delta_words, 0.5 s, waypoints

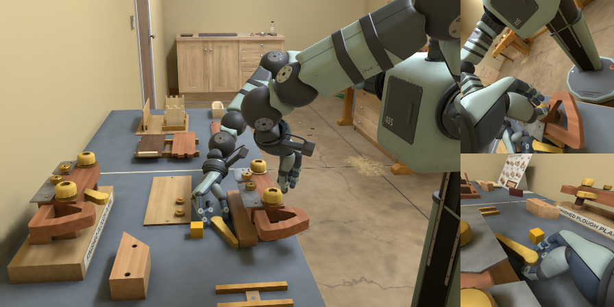R -33 484 801, 36 77 -54, -83 -1 -56, 22, tips 13 15 105, 13 64 105, 5 36 62, -8 33 55. L 114 346 700, 0 100 0, -52 0 -85, 13, tips 13 -27 104, 17 -52 105, 4 -52 105, -10 -52 102. Base. Camera 1357, 0 37 93, 100 0 0

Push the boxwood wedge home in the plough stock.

R down 1 ccw 1 close 22t500510499i500490500m500500500r500500500 L right 0t500500500i501500501m500500500r500501500 B500500500
